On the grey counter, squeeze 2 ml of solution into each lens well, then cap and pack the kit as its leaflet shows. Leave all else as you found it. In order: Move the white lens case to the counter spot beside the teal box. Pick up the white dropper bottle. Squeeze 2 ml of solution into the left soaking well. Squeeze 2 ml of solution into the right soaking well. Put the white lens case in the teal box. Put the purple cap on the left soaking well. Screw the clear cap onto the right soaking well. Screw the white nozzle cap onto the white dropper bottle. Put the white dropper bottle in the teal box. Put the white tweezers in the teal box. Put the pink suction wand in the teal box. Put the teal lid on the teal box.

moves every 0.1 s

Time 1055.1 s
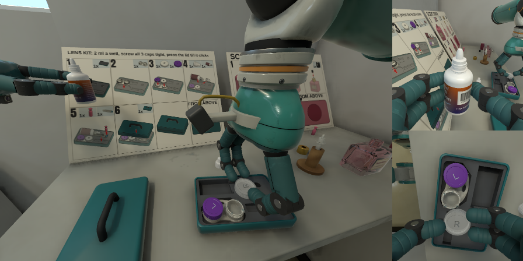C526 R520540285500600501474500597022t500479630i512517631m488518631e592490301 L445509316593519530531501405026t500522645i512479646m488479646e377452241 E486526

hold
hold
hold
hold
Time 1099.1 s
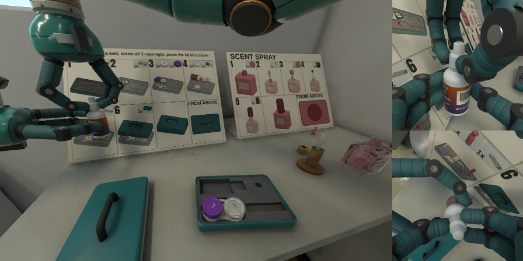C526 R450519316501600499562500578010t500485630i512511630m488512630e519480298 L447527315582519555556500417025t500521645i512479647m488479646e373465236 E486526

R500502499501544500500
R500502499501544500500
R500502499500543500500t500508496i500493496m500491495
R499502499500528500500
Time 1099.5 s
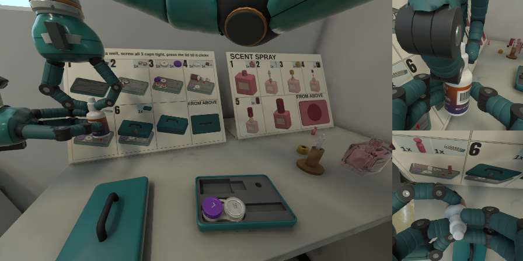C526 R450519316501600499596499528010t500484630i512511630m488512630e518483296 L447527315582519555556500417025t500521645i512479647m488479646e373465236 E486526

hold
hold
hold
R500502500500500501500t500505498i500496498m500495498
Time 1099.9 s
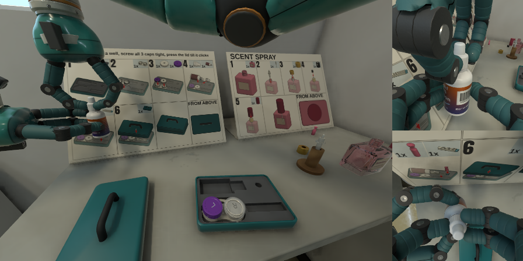C526 R450519316501600500597499524010t500484630i512511630m488512630e518483296 L447527315582519555556500417025t500521645i512479647m488479646e373465236 E486526

Rt500501500i500499500m500499500
Rt500499500i500501500m500501500
Rt500497500i500503500m500503500
Rt500497500i500503500m500503500
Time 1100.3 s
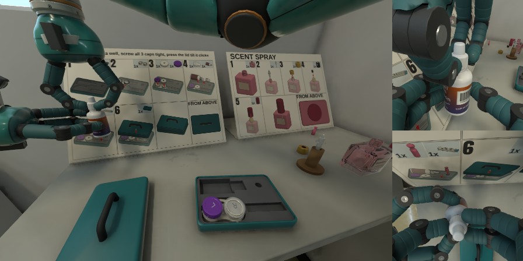C526 R450519316500600500597500523014t500482630i512513631m488514630e518483296 L447527315582519555556500417025t500521645i512479647m488479646e373465236 E486526

Ri500503500
hold
Rt500501500i500503500m500501500
R500500500500492500500
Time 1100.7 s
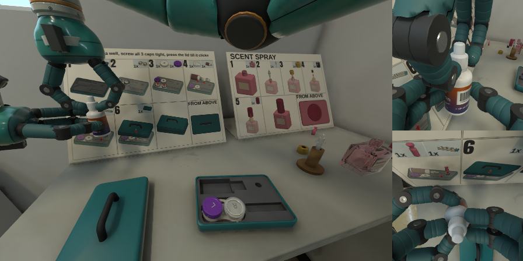C526 R450520316500600500597500525017t500481630i512516631m488516630e518484296 L447527315582519555556500417025t500521645i512479647m488479646e373464236 E486526

R500500500500476500500e502492504
R500500500500463500500e506481509
R500500500499458499500e506479508
R500500500499458499500
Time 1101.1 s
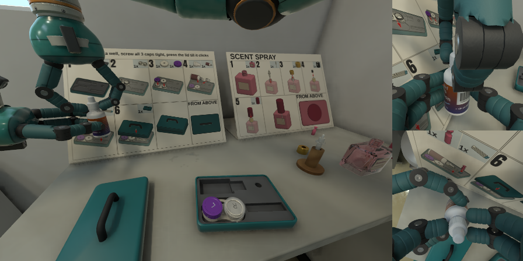C526 R450520316501600499571500571018t500482630i512517631m488516630e520478299 L447527315582519555556500417025t500521645i512479647m488479646e373465236 E486526

R500500500499458500500t500500499
R500499501500458501500
R500500501500458500500
R500500500500466500500
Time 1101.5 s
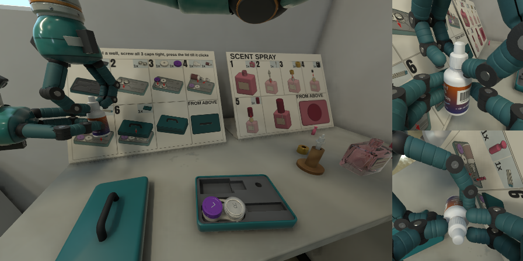C526 R450519316501600500518500598018t500482629i512517631m488516630e521476299 L447527315582519555556500417025t500521645i512479647m488479646e373464236 E486526

R500500500499482500500
hold
Rt500501500
hold
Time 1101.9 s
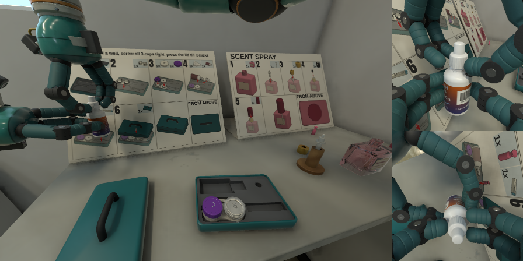C526 R450519316500600499508501600018t500482629i512517631m488516630e521476299 L447527315582519555556500417025t500521645i512479647m488479646e373464236 E486526

Ri500495500m500496500
Rt500500501
Rt500499500i500495500m500496501
Rt500500499i500495500m500496501
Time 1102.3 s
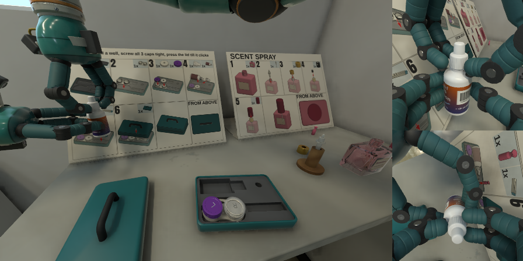C526 R450519316500600499508501600014t500481630i512512631m488513631e521476299 L447527315582519555556500417025t500521645i512479647m488479646e373464236 E486526

Ri500495500m500495501
Rt500501500i500495500m500495500
R500500499500506500500i500497499m500500499
R500500499500519500500t500505499m500498498
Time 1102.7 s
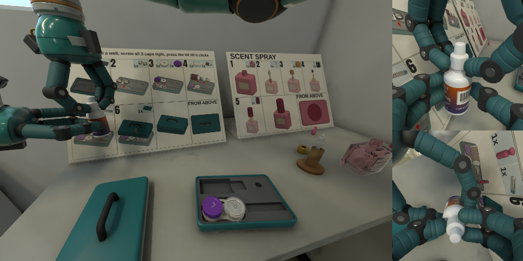C526 R450519316500600499515501599012t500481630i512509631m488511631e521476299 L447527315582519555556500417025t500521645i512479647m488479646e373464236 E486526

R500500499500523500500t500509496i500496497m500495496e501499500
R500500500501514500500
hold
R500501500500500500500i500494497m500493497
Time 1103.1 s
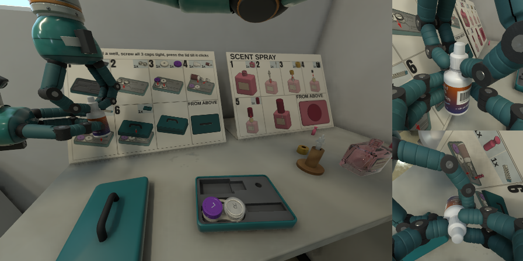C526 R450520316500600500532500595009t500483629i512509631m488511631e521476299 L447527315582519555556500417025t500521645i512479647m488479646e373465236 E486526

hold
R500500500500503500500t500509495i500493496m500491496
R500501500500509500500t500510495i500492496
R500502500500513500500m500491496
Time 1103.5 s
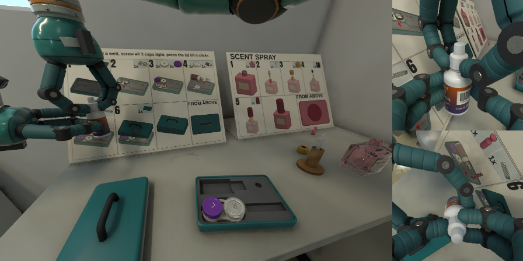C526 R450520316500600500540500592008t500483629i512508630m488509630e521476299 L447527315582519555556500417025t500521645i512479647m488479646e373465236 E486526

R500502500500515500500t500511494i500492495
R500502500500515500500
R500502500500515500500t500512493i500491495m500490495
R500502500500515500500t500513492i500490494m500489494
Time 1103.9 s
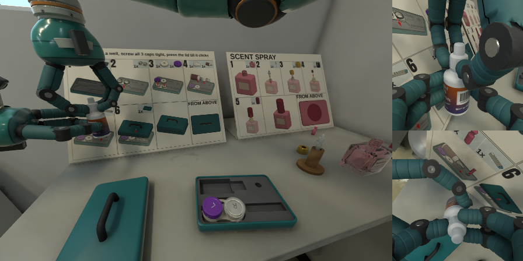C526 R450520316500600499557500582008t500484629i512508630m488509630e520477299 L447527315582519555556500417025t500521645i512479647m488479646e373465236 E486526

R500502500500515500500t500514492i500489494
R501502500500515500500
R501501500500515500500 Li500518494
R500502500500515500500
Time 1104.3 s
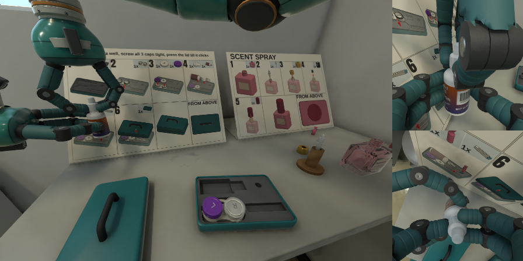C526 R450520316500600499575500566008t500484629i512508630m488509630e520478299 L447527315582519554556500417025t500521645i512479647m488479646e373465236 E486526

R500502500500516500500
R500502500500516500500
R500502500500515500500
R500502500500515500500
